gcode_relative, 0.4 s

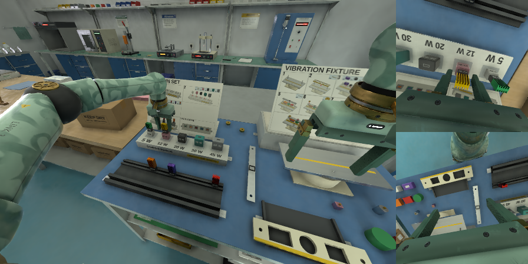R 413 -175 238, 0 0 -100, 0 100 0, 110. L 619 322 68, 0 0 -100, -1 100 0, 45. Base. Camera 176 24 457, 74 22 -63, 28 -96 0

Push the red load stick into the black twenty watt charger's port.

T2 G91 G1 X-44.4 Y-9.2 Z23.3
